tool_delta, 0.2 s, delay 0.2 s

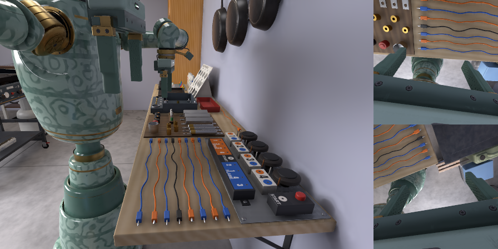R -99 49 346, 0 100 0, -5 0 -100, 110. L -73 154 791, 0 100 0, -6 0 -100, 110. Base. Camera 1214, 1 34 94, 100 -3 0

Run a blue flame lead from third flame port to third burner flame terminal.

R499499500500500500500 L500500500500500500500 B525411481
